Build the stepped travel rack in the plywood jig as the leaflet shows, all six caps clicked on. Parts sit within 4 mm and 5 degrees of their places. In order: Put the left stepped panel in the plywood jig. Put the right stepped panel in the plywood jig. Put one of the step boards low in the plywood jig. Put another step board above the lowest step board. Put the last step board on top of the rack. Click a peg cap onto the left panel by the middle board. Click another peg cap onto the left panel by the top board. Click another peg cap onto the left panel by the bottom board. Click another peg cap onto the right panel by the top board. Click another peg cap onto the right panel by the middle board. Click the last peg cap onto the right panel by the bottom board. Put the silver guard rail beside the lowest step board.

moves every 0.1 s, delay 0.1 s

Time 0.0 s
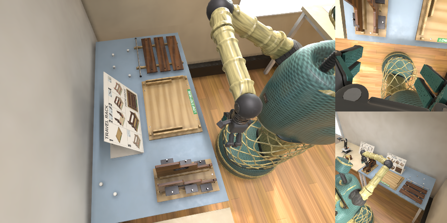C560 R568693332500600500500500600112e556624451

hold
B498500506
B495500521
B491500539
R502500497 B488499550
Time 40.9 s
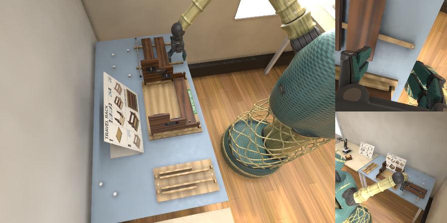C560 R513741497501600500598499519088e596600522

R465510541e489530512
R464510540e487531509
R464511538e486532506
R466512534e485532503
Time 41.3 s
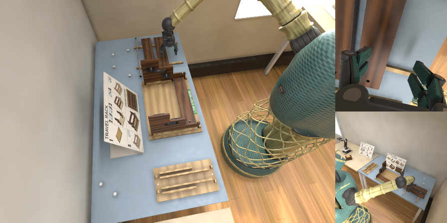C560 R498746515502600500598498519088e591613528

R473510526e487526501
R482507517e491518500
R491504507e495508498
hold
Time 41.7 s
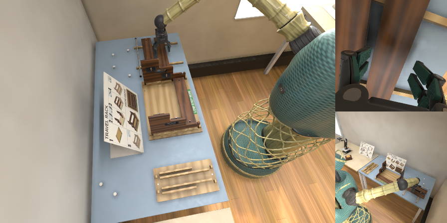C560 R487750527502600500598498519088e586625529

hold
hold
R500505499
R500511499
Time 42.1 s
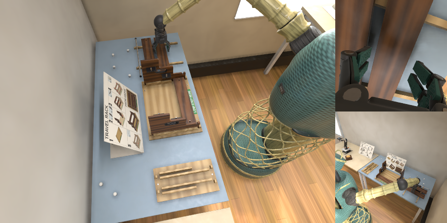C560 R486751528501600500598499519088e585625528

R500515499
R500515500
R501513499
R500511499
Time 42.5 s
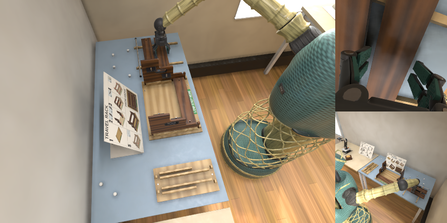C560 R486757528501600500598499519088e584629528

R500506499
hold
hold
R500499500500500501476
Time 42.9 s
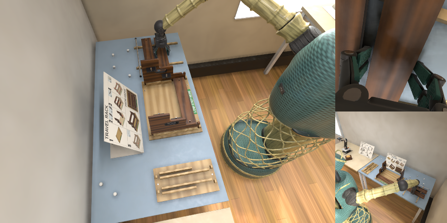C560 R486760528501600500598499519088e583631528

hold
R501500499500500500500
R501500499
hold
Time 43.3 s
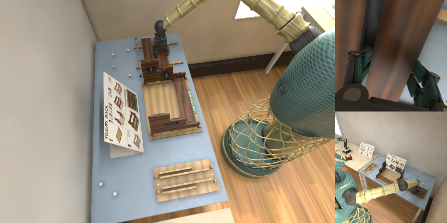C560 R486760528500600500598500519077e583631528

hold
R501489499
R501478497e505485498
R503464490e507475496
R505454482e510468495
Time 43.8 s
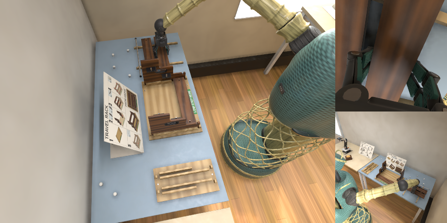C560 R486756527500600500598500519077e584628528

R506448478e513465495
R507448477e514466494
R507448477e515466493
R507449476e515469493
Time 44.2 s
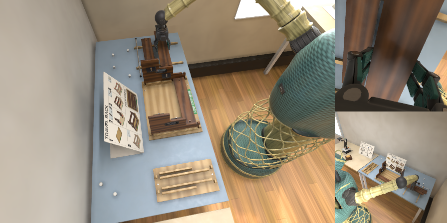C560 R489736519500600500598500519077e590613526

R508456474e512473492
R509467470e509476490
R511481462e504479486
R514492453e501482483
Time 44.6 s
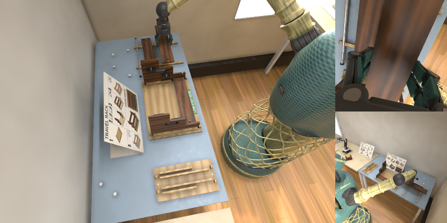C560 R492718508500600500598500519077e596601523

R515498448e498484480
R515498446e497484477
R514498446e496485476
R514498446e495486475
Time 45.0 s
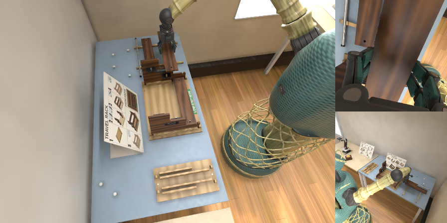C560 R498716487500600501598500519077e596593514

R513499447e494487474
R512499446e493489472
R511498445e492490470
R509498445e492492468
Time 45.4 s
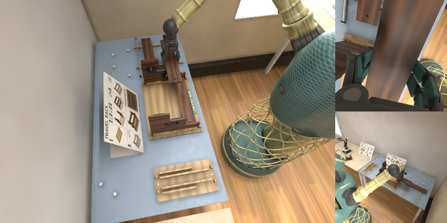C560 R504716464500600501598500519077e593587502

R507498444e491493467
R506499444e490495466
R504499445e490497466
R502500446
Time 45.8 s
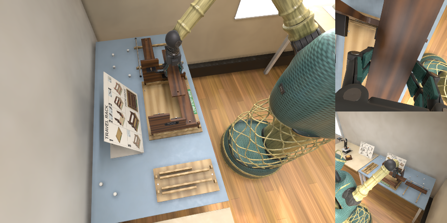C560 R507716441500600501598499519077e589584487

R500502448e486510480
R499506454
R498508465
R498507475
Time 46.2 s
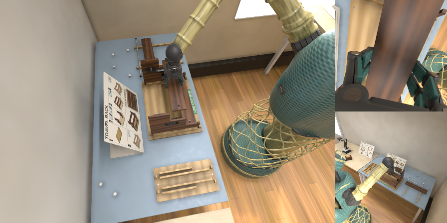C560 R507718419501600501598499519077e584586476

R499503487
hold
hold
hold
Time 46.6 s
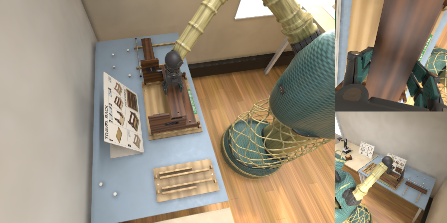C560 R507720412500600501598499519077e581588472

R499507500
R497515500
R495521500e490511495
R495522500e490512493
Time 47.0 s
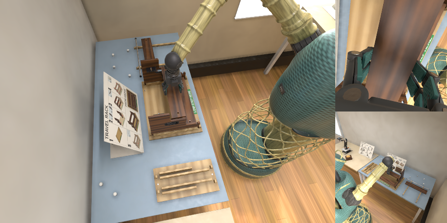C560 R506723412500600500598499519077e579590471

R497520499e491511495
R499516499e493509496
R499512500e495506497
R500512500e495506497
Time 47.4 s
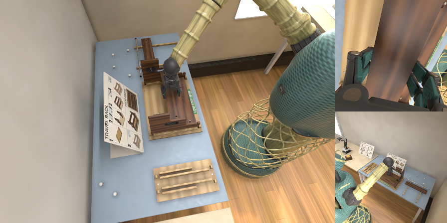C560 R505732412501600500598499519077e576595469

R500511499e496506497
R501510500e496506498
R501506500e498503499
Re499501500
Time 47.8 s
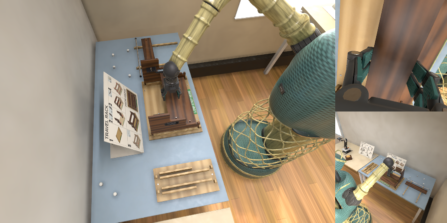C560 R505737412500600501598499519077e574598468

hold
hold
R500501500500500500511
hold
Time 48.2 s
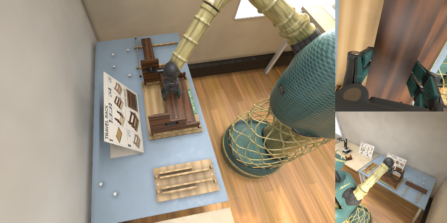C560 R505737412500600500598500519078e573598468

hold
hold
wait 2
R500490500
R501479502
